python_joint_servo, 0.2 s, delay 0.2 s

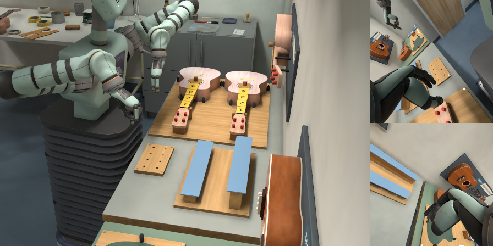R joints 107 124 -78 125 118 -87 67, 381 -434 287, 0 1 -100, 97 -25 0, 0, tips 17 37 67, 15 39 104, 5 37 62. L joints 121 55 -83 136 111 -60 55, 293 -6 207, 0 14 -99, -30 94 14, 30, tips 12 -18 104, 20 -61 106, 6 -61 105. Torso joints 236. Base. Camera 893 -1485 934, -27 83 -49, 95 32 2
right.servo_j([1.864, 2.172, -1.361, 2.185, 2.058, -1.521, 1.170])
right.gripper.move(0.000)
right.move_thumb(0.017, 0.037, 0.067)
right.move_index(0.015, 0.039, 0.104)
right.move_middle(0.005, 0.037, 0.062)
left.servo_j([2.119, 0.952, -1.452, 2.369, 1.930, -1.039, 0.956])
left.gripper.move(0.030)
left.move_thumb(0.012, -0.018, 0.104)
left.move_index(0.020, -0.061, 0.106)
left.move_middle(0.006, -0.061, 0.105)
torso.move(0.236)
base.move(0.000, 0.000, 0.000)

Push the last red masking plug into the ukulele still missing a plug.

right.servo_j([1.865, 2.173, -1.361, 2.185, 2.058, -1.521, 1.169])
right.move_index(0.015, 0.040, 0.105)
left.servo_j([2.131, 0.949, -1.446, 2.377, 1.943, -1.039, 0.968])
left.gripper.move(0.031)
left.move_thumb(0.012, -0.017, 0.104)
left.move_index(0.020, -0.061, 0.105)
